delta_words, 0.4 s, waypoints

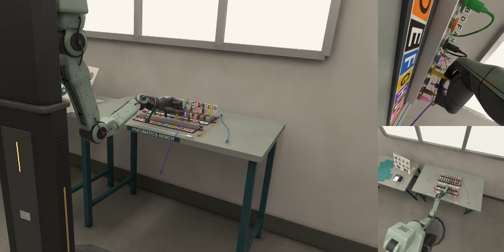R 6 453 1659, 96 21 -17, 19 -5 98, 0, tips 22 42 129, 25 66 131, 8 54 75, -14 52 67. Base. Camera 1400, 2 31 95, 100 -7 0

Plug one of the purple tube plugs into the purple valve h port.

R down 8 tipaway 0t501513494i502487493m500500501r501499501 B500500500
